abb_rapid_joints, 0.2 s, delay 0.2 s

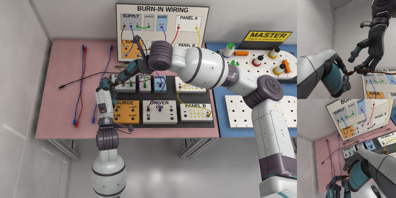R joints 90 27 -70 99 77 -80 131, 697 119 345, -10 81 -58, 55 -44 -71, 28, tips 21 33 153, 34 82 154, 9 82 155. L joints 17 11 -4 125 5 -31 33, 704 163 305, 84 -37 -41, -52 -27 -81, 0, tips 24 -44 133, 27 -70 135, 9 -56 79. Torso joints 552. Base. Camera 216 198 1201, 38 -18 -91, -28 -96 7
T_ROB_R: MoveAbsJ [89.8,27.4,-69.8,99.1,76.9,-79.8,130.5], vmax, fine, tool0;
T_ROB_R: g_MoveTo 28.3;
T_ROB_R: Set_thumb [21.0,33.4,153.1];
T_ROB_R: Set_index [34.0,82.1,154.5];
T_ROB_R: Set_middle [9.2,82.3,154.7];
T_ROB_L: MoveAbsJ [17.4,11.1,-4.1,124.8,5.2,-30.9,32.6], vmax, fine, tool0;
T_ROB_L: g_MoveTo 0.0;
T_ROB_L: Set_thumb [24.3,-43.9,133.1];
T_ROB_L: Set_index [27.3,-69.5,134.6];
T_ROB_L: Set_middle [8.7,-55.6,78.8];
Set_torso [552.0];
Set_base [0.0,0.0,0.0];

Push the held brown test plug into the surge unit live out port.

T_ROB_R: MoveAbsJ [89.0,25.8,-71.8,98.9,75.0,-78.1,131.9], vmax, fine, tool0;
T_ROB_R: g_MoveTo 28.4;
T_ROB_R: Set_thumb [21.2,34.0,153.8];
T_ROB_R: Set_index [33.9,81.7,155.1];
T_ROB_L: MoveAbsJ [17.5,11.1,-4.1,124.9,5.2,-30.9,32.6], vmax, fine, tool0;
T_ROB_L: Set_thumb [24.8,-47.9,131.9];
T_ROB_L: Set_index [28.3,-63.7,130.9];
T_ROB_L: Set_middle [8.8,-55.6,78.5];
